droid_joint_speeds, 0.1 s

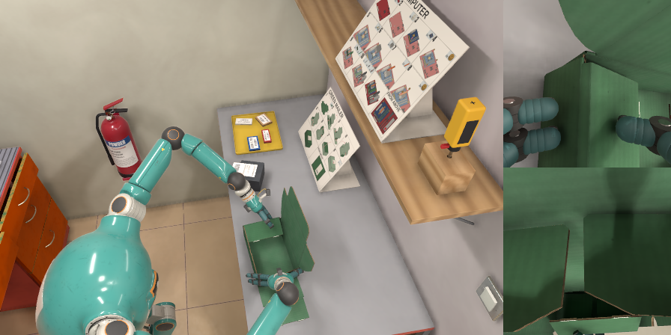R joints 98 46 -57 74 -68 65 38, 602 16 47, -5 71 -70, -100 -6 1, 126, tips 0 -97 129, 12 99 131, -12 104 128. L joints 138 84 -123 106 -76 22 -35, 618 224 64, 50 -42 -75, 8 -85 53, 39, tips 0 29 129, 12 -28 131, -12 -26 130. Torso joints 357. Base. Camera 489 -701 1404, 5 68 -73, 99 -13 -5

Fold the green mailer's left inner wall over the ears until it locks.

[0.03, -0.03, 0.00, -0.07, 0.01, 0.03, -0.02, 0.00, 0.000, 0.000, 0.000, 0.000, 0.000, 0.000, 0.000, 0.000, 0.000, -0.76, 0.22, 0.66, -0.18, 1.22, -0.13, -1.32, 0.71, 0.000, 0.000, 0.000, 0.000, 0.000, 0.000, 0.000, -0.010, 0.001, 0.000, 0.000, 0.000, 0.00]
